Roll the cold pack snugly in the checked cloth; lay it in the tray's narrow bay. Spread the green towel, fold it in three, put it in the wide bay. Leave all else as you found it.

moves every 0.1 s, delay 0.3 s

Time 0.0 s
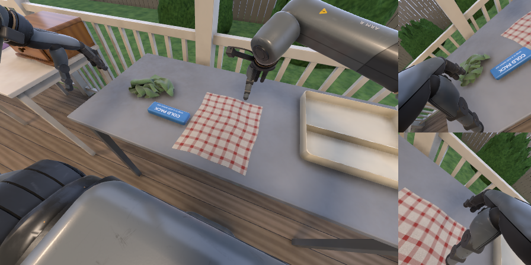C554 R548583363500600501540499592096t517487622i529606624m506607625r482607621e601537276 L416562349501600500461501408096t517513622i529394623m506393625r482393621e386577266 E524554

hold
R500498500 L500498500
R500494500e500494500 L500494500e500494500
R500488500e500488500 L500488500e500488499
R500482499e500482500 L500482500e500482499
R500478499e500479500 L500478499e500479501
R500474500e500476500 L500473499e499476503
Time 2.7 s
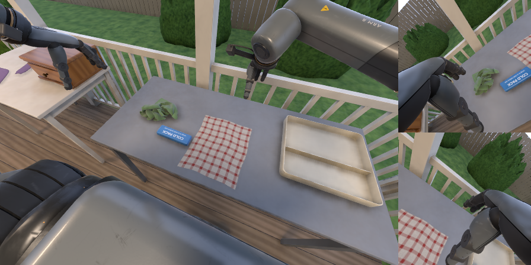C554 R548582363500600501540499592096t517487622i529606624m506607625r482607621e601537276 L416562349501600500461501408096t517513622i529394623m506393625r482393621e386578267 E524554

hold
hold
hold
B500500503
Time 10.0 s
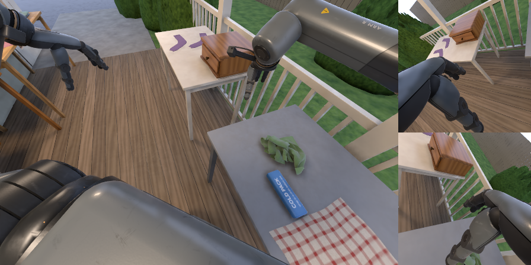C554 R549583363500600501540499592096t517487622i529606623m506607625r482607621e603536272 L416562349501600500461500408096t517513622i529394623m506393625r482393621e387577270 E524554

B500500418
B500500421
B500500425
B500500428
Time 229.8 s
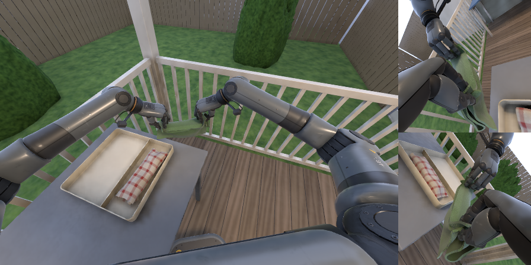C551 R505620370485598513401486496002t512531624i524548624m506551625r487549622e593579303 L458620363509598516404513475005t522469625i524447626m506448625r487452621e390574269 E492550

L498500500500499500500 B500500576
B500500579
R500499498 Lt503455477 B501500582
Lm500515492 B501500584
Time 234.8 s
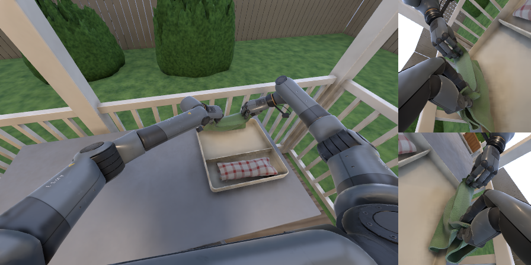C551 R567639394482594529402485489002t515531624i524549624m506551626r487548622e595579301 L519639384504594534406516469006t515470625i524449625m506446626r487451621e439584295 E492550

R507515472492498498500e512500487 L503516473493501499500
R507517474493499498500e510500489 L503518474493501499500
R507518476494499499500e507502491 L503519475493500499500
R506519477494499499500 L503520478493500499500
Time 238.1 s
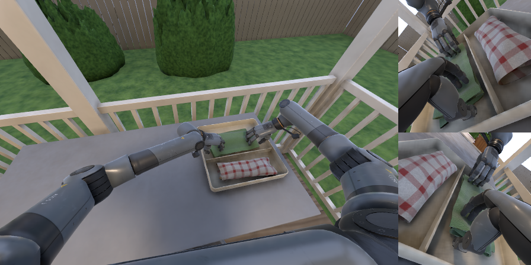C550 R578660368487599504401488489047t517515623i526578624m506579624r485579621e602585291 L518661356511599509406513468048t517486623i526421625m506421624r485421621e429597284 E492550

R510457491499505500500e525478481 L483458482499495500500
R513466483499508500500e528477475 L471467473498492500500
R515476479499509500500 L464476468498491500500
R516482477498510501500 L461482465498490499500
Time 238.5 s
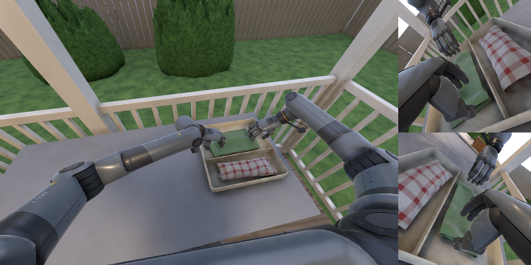C551 R580647368487599504401488489047t517515623i526578624m506579624r485579621e608580287 L517647354511599510406513468048t517486623i526421625m506421624r485421621e423593285 E492550

R517485478498511501500 L459485465498489499500
R517486478498511500500 L459486465498489499500
R517485478498510500500 L460486465498489500500
R516486478498510500500 L462487467498490500500
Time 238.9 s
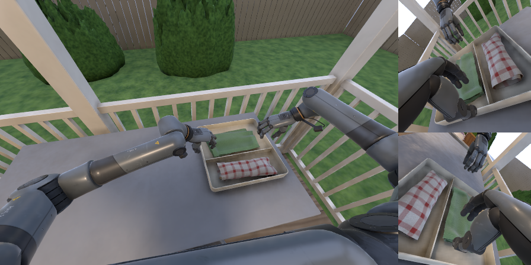C550 R586636360488599504401488503047t517515623i526578624m506579624r485579621e620571276 L504636342510599509411513455048t517486623i526421625m506421624r485421621e406593274 E492550

R512489483499508500500 L471491475498493500500
R507493489499505501500 L481494484498495500500
L490498493
hold
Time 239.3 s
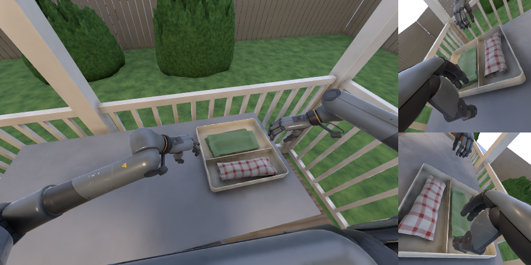C550 R594629350489599503403488520047t517515623i526578624m506579624r485579621e627557262 L485629325510599509421513441048t517486623i526421625m506421624r485421621e389590253 E492550

R501501501 L500501501500500500500
hold
hold
hold
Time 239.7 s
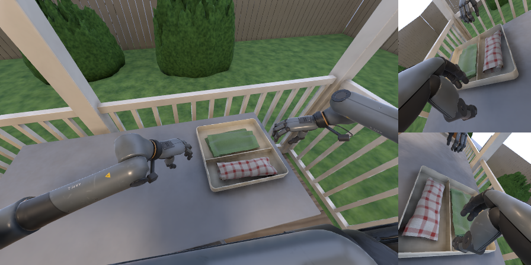C550 R595628348488599503403488523047t517515623i526578624m506579624r485579621e627555261 L482628322509599508422512438048t517486623i526421625m506421624r485421621e387589250 E492550

hold
hold
hold
hold
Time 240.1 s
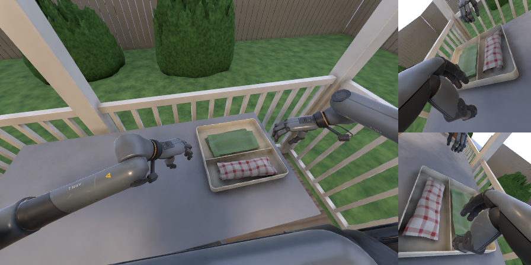C550 R595628348488599503403488523047t517515623i526578624m506579624r485579621e627555261 L482628322509599508423512438048t517486623i526421625m506421624r485421621e387589250 E492550

hold
hold
hold
hold
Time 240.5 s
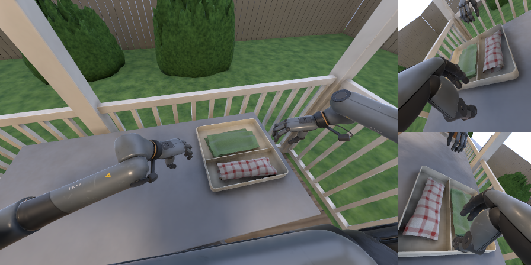C550 R595628348488599503403488523047t517515623i526578624m506579624r485579621e627555261 L482628322509599508423512438048t517486623i526421625m506421624r485421621e387589250 E492550

hold
hold
hold
hold
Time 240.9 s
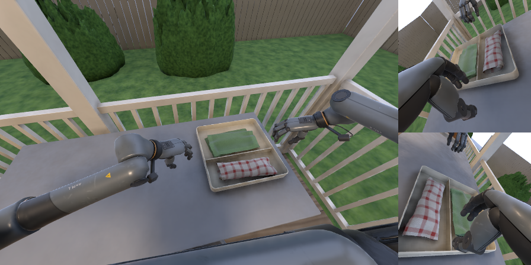C550 R595628348488599503403488523047t517515623i526578624m506579624r485579621e627555261 L482628322509599508423512438048t517486623i526421625m506421624r485421621e387589250 E492550

done
